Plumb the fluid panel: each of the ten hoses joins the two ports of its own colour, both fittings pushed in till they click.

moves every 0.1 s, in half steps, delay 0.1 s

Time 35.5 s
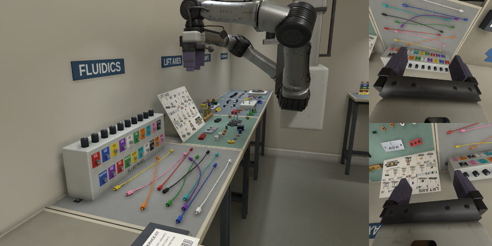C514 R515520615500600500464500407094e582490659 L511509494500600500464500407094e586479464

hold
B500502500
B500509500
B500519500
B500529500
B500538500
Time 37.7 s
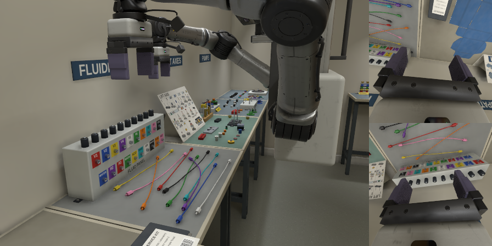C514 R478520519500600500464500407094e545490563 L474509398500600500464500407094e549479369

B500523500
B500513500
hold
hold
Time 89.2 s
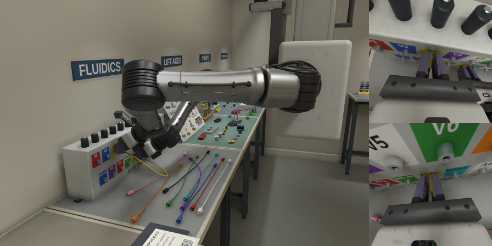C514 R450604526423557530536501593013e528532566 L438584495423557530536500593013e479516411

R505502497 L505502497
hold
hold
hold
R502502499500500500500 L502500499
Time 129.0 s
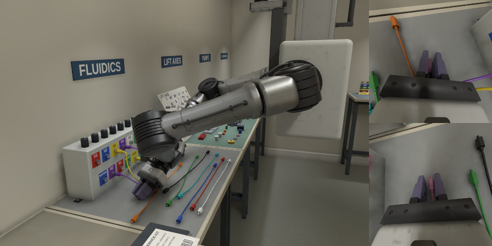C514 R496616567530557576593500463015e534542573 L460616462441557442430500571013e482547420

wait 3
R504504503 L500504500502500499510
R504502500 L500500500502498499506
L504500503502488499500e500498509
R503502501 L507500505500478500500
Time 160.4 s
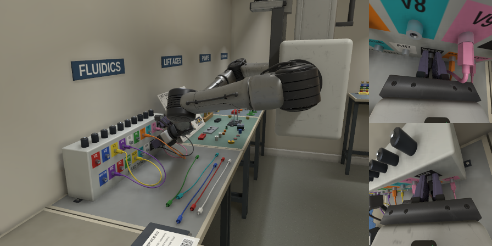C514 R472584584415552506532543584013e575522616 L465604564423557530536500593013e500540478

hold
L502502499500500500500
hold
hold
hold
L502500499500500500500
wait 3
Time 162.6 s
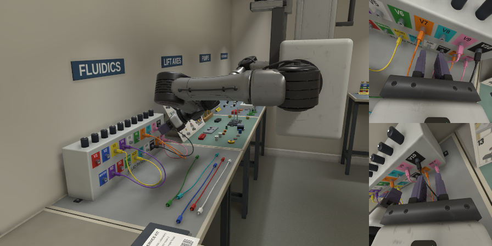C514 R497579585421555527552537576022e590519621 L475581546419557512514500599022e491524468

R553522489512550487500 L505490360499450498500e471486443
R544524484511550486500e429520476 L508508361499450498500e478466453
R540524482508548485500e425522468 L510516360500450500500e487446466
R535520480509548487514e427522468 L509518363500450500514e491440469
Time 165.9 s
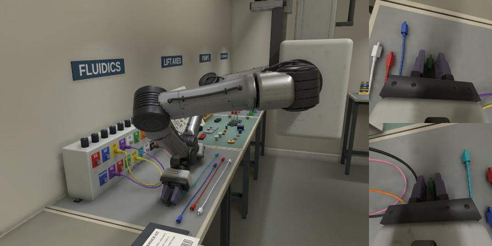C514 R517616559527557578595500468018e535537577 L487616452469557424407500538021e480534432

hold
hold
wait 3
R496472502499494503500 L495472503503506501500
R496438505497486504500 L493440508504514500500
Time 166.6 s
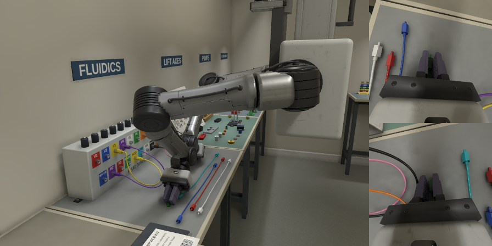C514 R517616559527557578595500468013e535537577 L487616452469557424407500538013e480534432

R492410506495468507500 L485414519505528497500
R488404508493454508500 L481408528504542495500
R484410504494446510500 L476414537504550495500
R474420498495446512500e516412519 L472426546504552498500e503422505
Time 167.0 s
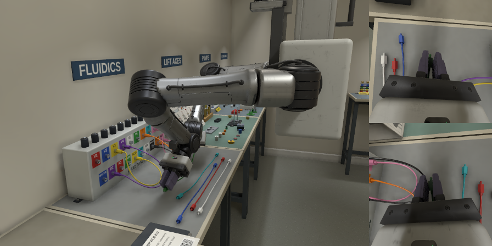C514 R515600560508560579599504488013e537523583 L484601456457560433416500554013e479521430

R462430488496444513500 L466436556502550499500e507430514
R453434479496444513500 L461442565500550500500e510434520
R446442474496444513500 L459450573500548500500
R441444467495444516500 L458454580500550500500
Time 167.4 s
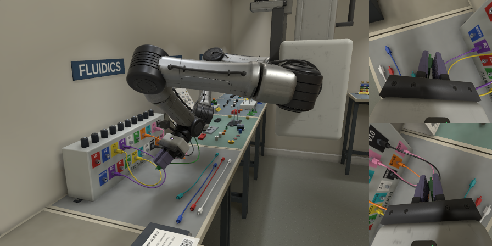C514 R508585558471562573596513527013e540507586 L478587466437562453441500580013e480506432

R433448462493444517500 L456460585501552502500
R429450458491446518500e524484526 L454466591499554503500e504484503
R422452452489448517500e523496528 L454474595499556503500e496512488
R418458450489448517500e518494518 L455484597500556504500e492524488
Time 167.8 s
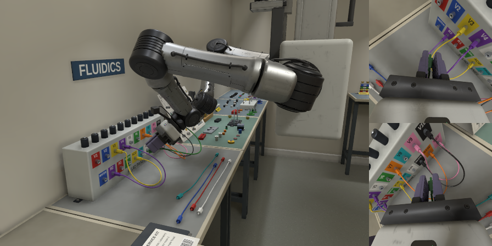C514 R495574550439560552576525560013e544498589 L469579484424561479474500596013e482498435

R412464442489450517500e505492502 L461502590500558504500e492526493
R409476436488454515500e495502494 L467524580502558504500e489542488
R411502435488460513500e478524484 L472560564502554504500e487576480
R420532444491466509500 L477588548502546504500e488598481
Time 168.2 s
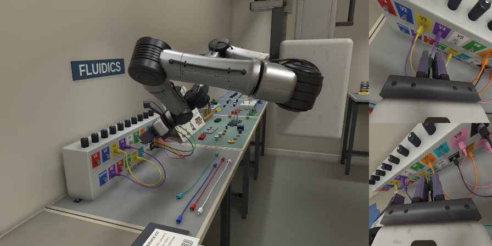C514 R477567539419555523548537580013e545497590 L460578503420559511514500599013e480504433

R440564466494480505500 L481604530502530504500e493596495
R461580489496492502500 L481600516503514501500e500600496
R465572502498498501500 L472578512e503580496
R459554507 L463556510
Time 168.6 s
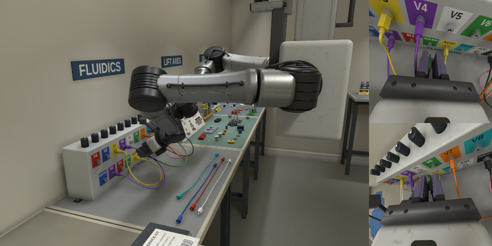C514 R464577531415552507532542585013e540508586 L456596510423557529536500593013e479523431

R459532507 L463530510
R467512506 L471512508
R483502502 L485504505
hold
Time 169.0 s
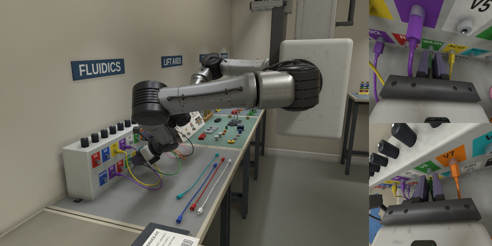C514 R457584532415552506532543585013e537514583 L449604512423557530536500593013e479530432

R500500500
L498500501
R498500501 L496500502
R495502503 L493500504
R489502505 L487500505
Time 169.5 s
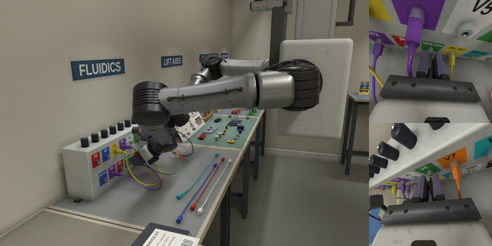C514 R456584532415552506532543585013e537514583 L448604513423557530536499593013e480530433

R487500505 L480498506
R487498505 L477496507
R485500505 L469494509501500502500
R481500507 L461490511502500504500
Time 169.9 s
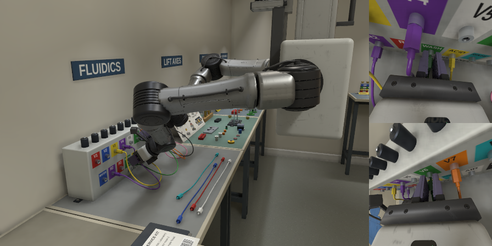C514 R455585533415552506532543584013e536514582 L447604513423557529536499593013e480530433

R478500509 L454488512501500506500
R476500510502502499500 L448486513
R474500511 L450484512501500506500
R474498511 L452486511
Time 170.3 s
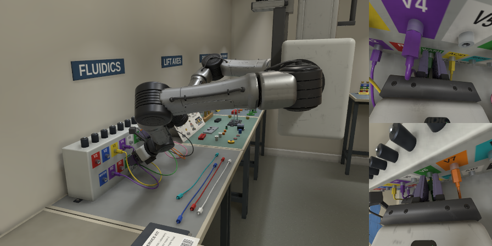C514 R455585533415552506532543584013e536514582 L445604514423557530536500593013e480530434

R467494515502500504500 L456488511
R459490521503500505500 L463492510500498504500
R453486526504502507500 L471496510501498502500
R452484529504504507500 L478498509501500502500
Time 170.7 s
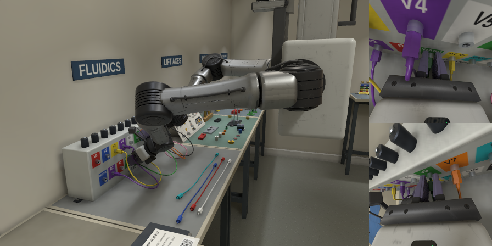C514 R454585533415552506532543585013e536514582 L445604514424557530536500593013e480530434

R450482530 L479500508
R456484527 L481500507
R470488520 L488500506
R483492511504506507500 L493500504499500498500
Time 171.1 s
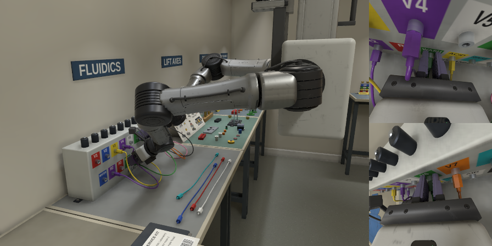C514 R453585533416553505532543585013e536514582 L445604514423557530536499593013e480530433

R496496505502504504500e498498496 L498500501
R504498500 L504500500
R506498499 L506500499e500496504
R506498499501502502500
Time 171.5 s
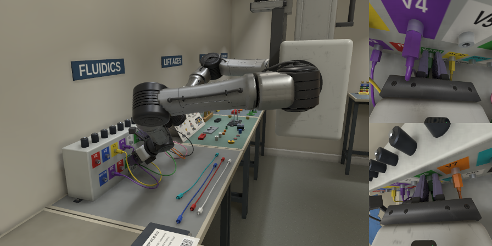C514 R453585533415553506532542585013e536514582 L445604514423557530536499593013e480531433

hold
hold
R502500499500500500500 L502500499500500500500
hold
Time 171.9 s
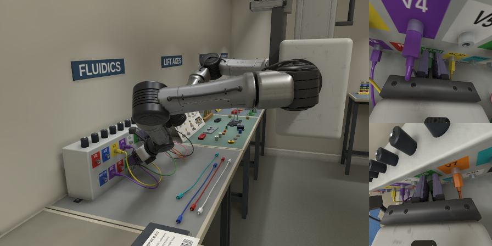C514 R453585533415552507533542585013e536514581 L445604514423557530536499593013e480530433

hold
hold
R503500501500500500510 L503500501499500498510
R502500499500500500509 L502500499499500498509
hold
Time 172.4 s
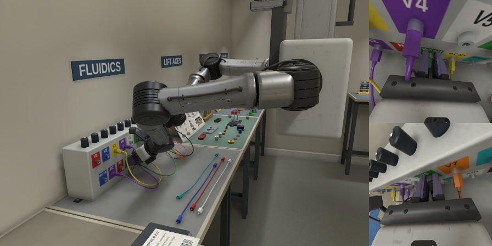C514 R453585533415552507533542585013e536514581 L445604514423557530536499593013e480530433

hold
hold
L500500500500500500500
R501500502 L500498500
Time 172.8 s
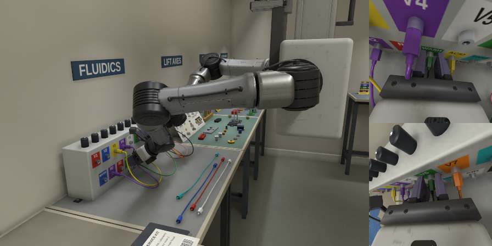C514 R453585533415552507533542585022e536514581 L446604514423557530536499593022e480530433

R521488503500502500500 L517484494
R550472501500504500500 L539462484499498498500
R579466509501510497500 L558434477499496498500
R599476526504518494500 L565416474499492498500
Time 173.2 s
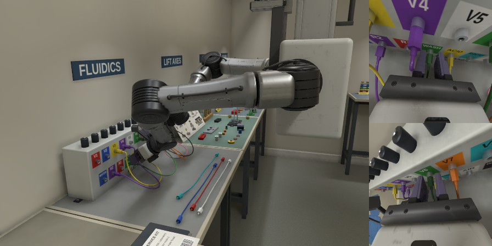C514 R458582533415552508534542584022e537512584 L449600512423557530535499594022e479528431

R609496543503530489500e527478531 L563410470498486496500
R611516555504540487500e531514538 L556416465498478496500
R610526561506550486500e526534534 L549432455498468496500e499458498
R607530560507554483500 L546454441497456495500
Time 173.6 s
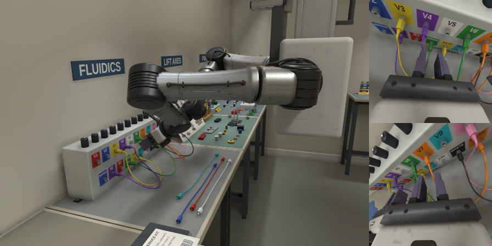C514 R479580541421557524551538577022e544508591 L462583506422558522527499596022e478517427

R602522554508556485500 L544470433499448494500
R594524548508556485500 L541486425500442496500
R590524544509556482500e496526497 L541496425500442496500e500514500
R586524541509556482514e495518494 L541500425499442498514e501498511
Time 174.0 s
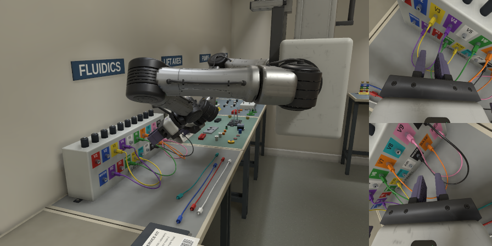C514 R499585552443562553580528553022e546515595 L471576493421561495493499600022e478515426

R582526541510556484500e496524500 L540502428499444498500e502482513
R581528540510558484500e505536504 L541504430498444501500e503474519
R581532535507558483500e501530502 L543518435498446501500e503482523
R579532532507556483500e493510495 L545530439498446501500e504488529
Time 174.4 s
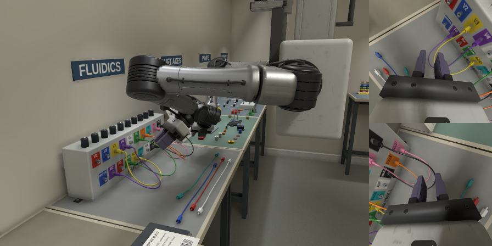C514 R516590561475563573597515519022e546520595 L479576478430562466456499590026e479512428

R574532523508554485500e488502486 L549556446496448502500e505508540
R573532512506552486500e485498483 L552578456496450505500e507522557
R564534503505546488500e489514488 L548594467496458505500e508542559
R550536501504536491500e496530493 L538592478496468505500
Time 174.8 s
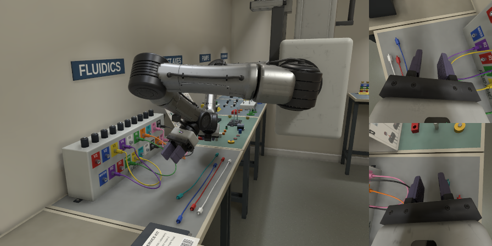C514 R532597565512560579598505482036e545522593 L489587467445560442427500568036e480513436

R533540499503524492500 L527582486496478502500
R521544496500514496500 L518572491498486501500
R510540497499508498500 L509554495500492500500
R504532500 L504538498
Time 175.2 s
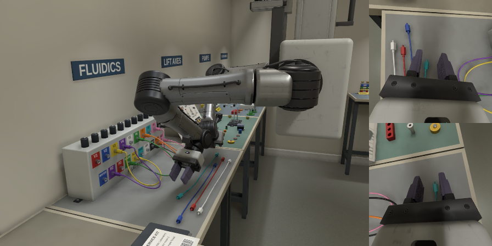C514 R540605565530557576593500464036e544528592 L495604464455557431416499554036e481526442

R500518500 L502520499
R500508500 L500508500500500500500
hold
hold
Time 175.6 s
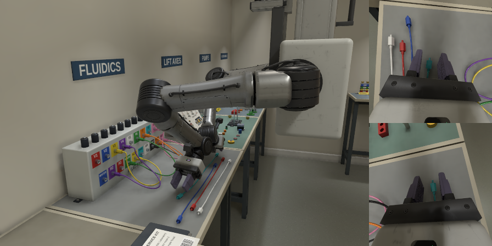C514 R541609565531558576592500462036e544532592 L496609463456557431415499553036e481530443

R502508499502500499492 L499510503499500498492
R502518499 L499520503
R503526496 L498528501
R502528499 L500528500
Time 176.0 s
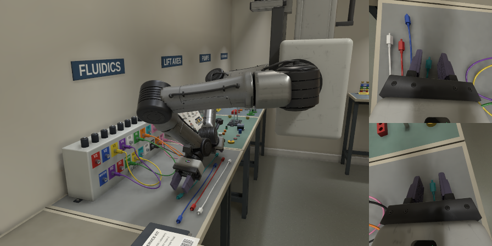C514 R541611565531557576592500462036e544533591 L495611464457557430415500553036e482532444

R500524500 L500524500
R500516500 L500518500
R500508500
hold
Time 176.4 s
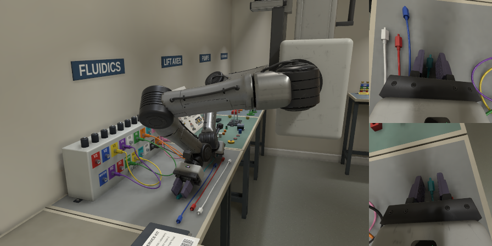C514 R541616565531557576592500462028e544537590 L495616464457557430415500553028e483535444

hold
R500500500500500500472 L500502500502500499472
hold
hold
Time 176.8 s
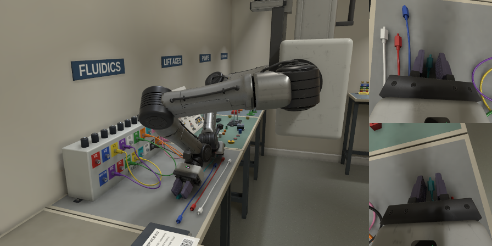C514 R541616565531557576593500462019e544537590 L495616464457557430415500553028e483535444

hold
hold
hold
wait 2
R498472501498496501500 L496472502500504500500
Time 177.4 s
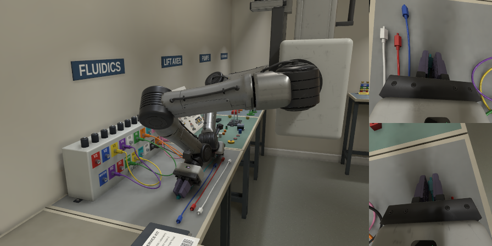C514 R541616565531557576593500462013e544537590 L495616464457558431415500553013e483535444

R493442504499486503500 L490438507502512499500
R483422506498470505500 L476410523504526498500
R475420508498456510500 L463404537503540496500e494404501
R467424510497446511500 L458408550503548496500e499402503
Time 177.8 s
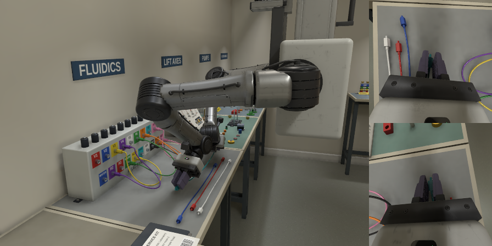C514 R540607566522558578596502472013e544529592 L493606466451559436420500560013e481526443

R459432512497444513500 L456420559503550496500e505408506
R452440511498444514500 L454432568501550497500
R444442509497444517500e516418510 L450436577502548499500
R435446509497444517500 L450446586500546500500
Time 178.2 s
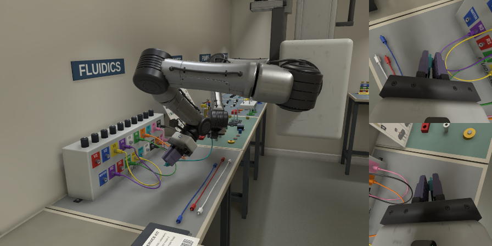C514 R531592568486560578599510510013e546513595 L484589477434561457446501584013e482508444

R428448505495446516500e540444526 L453452593501546502500
R420450498493446517500e562480551 L460462606501548502500
R414448490491444518500e574506561 L467468616501548502500
R404446484491444518500e573518559 L473476624499548503500
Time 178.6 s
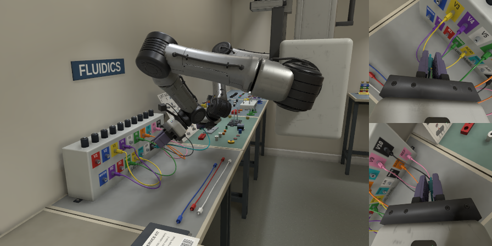C514 R517581568450559564586522546013e554502600 L474579497423561481476500597013e485498448

R396448477490446516500e565532552 L478490624500548504500
R387454468488446515500e541524531 L482510615502548504500
R384464463489446514500e514508511 L487532598502548504500e497550520
R387486459490450512500e487506493 L488564578502544504500e488578508
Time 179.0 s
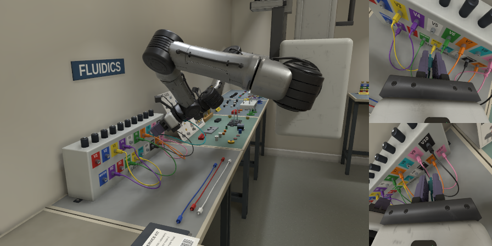C514 R496571563425556535559535573013e566506610 L469576521420559507510501600013e488497457

R397514461490458507500e469518484 L488590556501538502500e487604500
R426550475493474504500 L486602534501524502500e486616494
R453576492496488502500 L482600518502512499500
R463574503 L474580511e500582496
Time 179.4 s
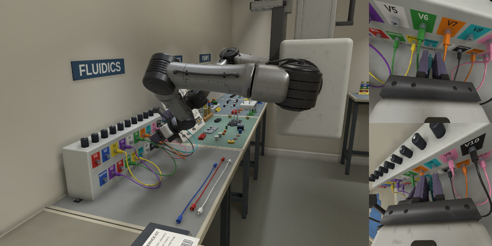C514 R476572556415552509534541584013e561509607 L466591534423557528535501594013e486516458

R460554505 L466556513502500499500
R458530506 L462530513
R467514506 L470514511
R483504502 L485504505
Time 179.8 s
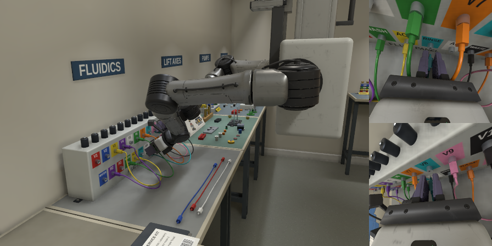C514 R468584557415551507532542585013e556517604 L460604537424557530536500593013e486528459

hold
R498500501
hold
L496500500
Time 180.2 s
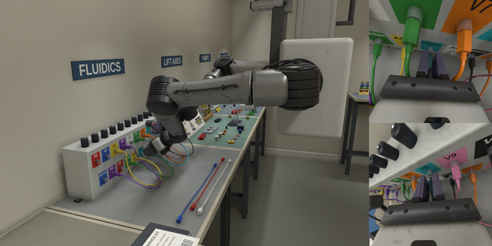C514 R466584557415552507533542585013e555518603 L458604538424557530536500593013e487529459

R496500502 L489500501
R491500505 L484500504
R487500505 L478498505
R487498505 L475496508500500500500e499512494
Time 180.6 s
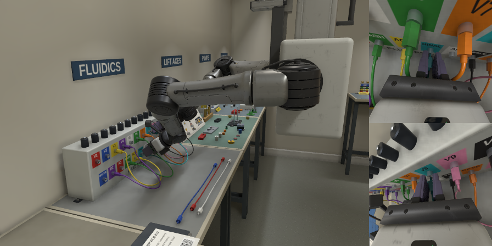C514 R465584558415552507533542585013e554518603 L457604538423557529536500593013e487529459

R486498507 L466494508501500502500e497520490
R480498510 L458490510502500504500e498518492
R476498510 L448488513502500504500
R474498511 L444484513
